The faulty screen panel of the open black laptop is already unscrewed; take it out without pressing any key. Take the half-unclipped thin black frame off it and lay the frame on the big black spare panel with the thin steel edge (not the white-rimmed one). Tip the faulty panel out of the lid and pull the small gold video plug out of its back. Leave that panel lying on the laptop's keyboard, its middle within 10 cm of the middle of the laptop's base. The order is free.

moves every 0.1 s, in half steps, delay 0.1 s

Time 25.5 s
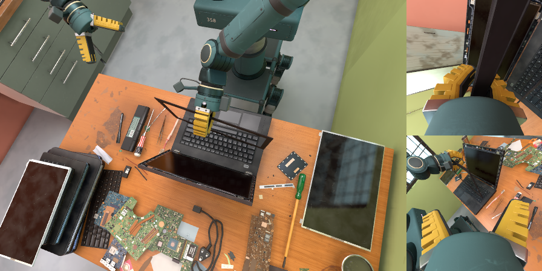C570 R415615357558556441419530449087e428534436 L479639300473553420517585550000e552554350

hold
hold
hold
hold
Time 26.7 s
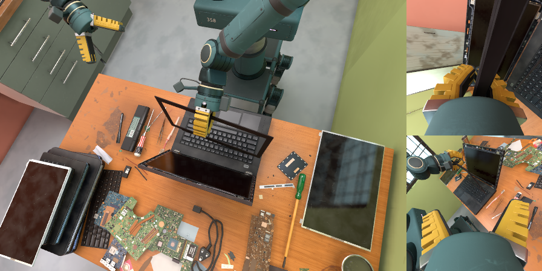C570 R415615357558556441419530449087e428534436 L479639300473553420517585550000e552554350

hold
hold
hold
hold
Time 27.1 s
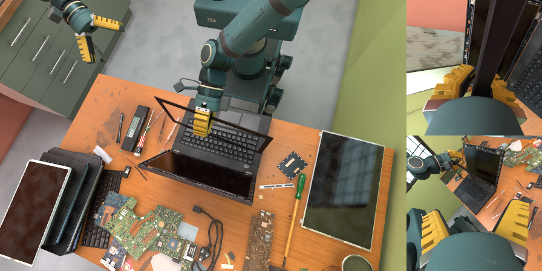C570 R415615357558556441419530449087e428534436 L479639300473553420517585550000e552554350

hold
hold
hold
hold
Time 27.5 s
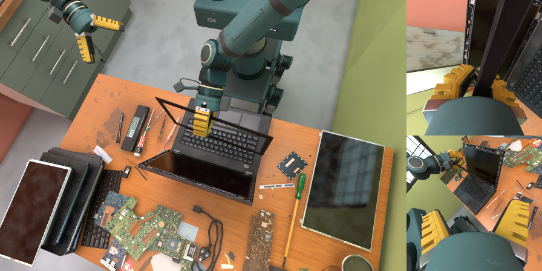C570 R415615357558556441419530449087e428534436 L479639300473553420517585550000e552554350

hold
hold
hold
hold
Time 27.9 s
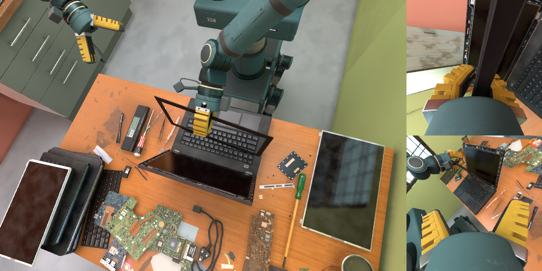C570 R415615357558556441419530449087e428534436 L479639300473553420517585550000e552554350

hold
hold
hold
hold
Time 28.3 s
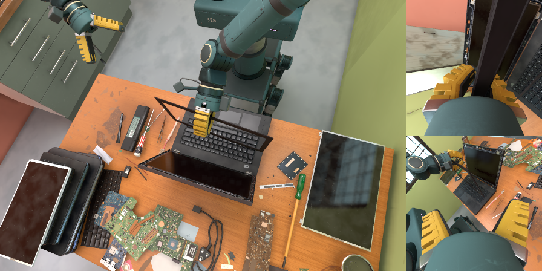C570 R415615357558556441419530449087e428534436 L479639300473553420517585550000e552554350

hold
hold
hold
hold
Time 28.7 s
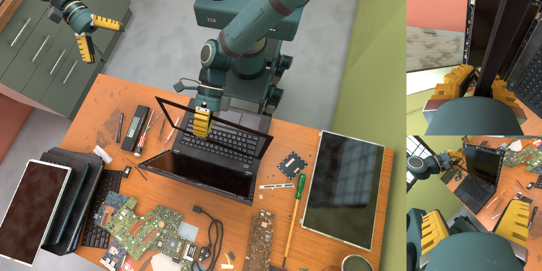C570 R415615357558556441419530449087e428534436 L479639300473553420517585550000e552554350

hold
hold
hold
hold
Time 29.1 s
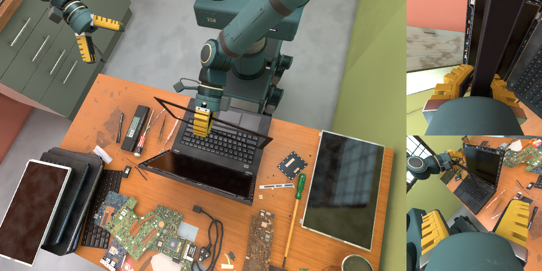C570 R415615357558556441419530449087e428534436 L479639300473553420517585550000e552554350

hold
hold
hold
hold
